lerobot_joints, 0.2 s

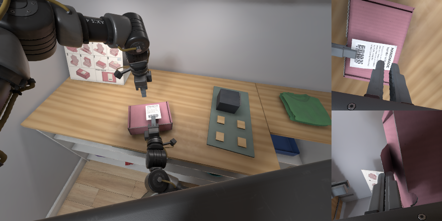R joints 1 -6 -60 101 66 -11 -107, 492 -15 95, 99 -6 -10, -10 0 -99, 0. L joints 110 -5 -122 74 -62 28 78, 575 14 201, 0 0 -100, 100 -3 0, 10. Torso joints 760. Head -10 53. Camera 123 -13 647, 59 -10 -80, -17 -98 0
{"right_j1.pos": 0.9, "right_j2.pos": -6.4, "right_j3.pos": -59.9, "right_j4.pos": 101.1, "right_j5.pos": 65.8, "right_j6.pos": -11.0, "right_j7.pos": -107.0, "right_grip.pos": 0, "left_j1.pos": 109.9, "left_j2.pos": -5.4, "left_j3.pos": -121.8, "left_j4.pos": 73.5, "left_j5.pos": -62.5, "left_j6.pos": 28.4, "left_j7.pos": 78.4, "left_grip.pos": 9, "t1.pos": 759.7, "pan.pos": -10.0, "tilt.pos": 53.0}

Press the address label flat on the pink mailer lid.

{"right_j1.pos": 0.8, "right_j2.pos": -6.3, "right_j3.pos": -59.9, "right_j4.pos": 101.3, "right_j5.pos": 65.8, "right_j6.pos": -11.1, "right_j7.pos": -107.1, "right_grip.pos": 0, "left_j1.pos": 105.5, "left_j2.pos": -8.1, "left_j3.pos": -123.4, "left_j4.pos": 69.2, "left_j5.pos": -61.1, "left_j6.pos": 26.8, "left_j7.pos": 77.7, "left_grip.pos": 9, "t1.pos": 759.5, "pan.pos": -10.0, "tilt.pos": 53.0}
